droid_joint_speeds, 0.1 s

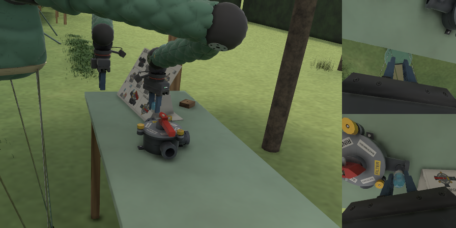R joints 82 53 -112 125 -112 70 -108, 567 -209 117, 0 0 -100, -9 100 0, 27. L joints 82 22 -109 134 69 -79 -83, 410 -50 183, 0 -1 -100, -33 -94 1, 21. Torso joints 849. Base. Camera -204 -1248 596, 60 72 -36, 79 -61 9

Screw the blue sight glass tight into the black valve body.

[-0.04, -0.02, -0.01, -0.03, -0.04, -0.03, 0.01, 1.00, 0.00, 0.00, 0.00, 0.00, 0.00, 0.00, 0.00, 0.81, 0.000, 0.000, 0.000, 0.00]
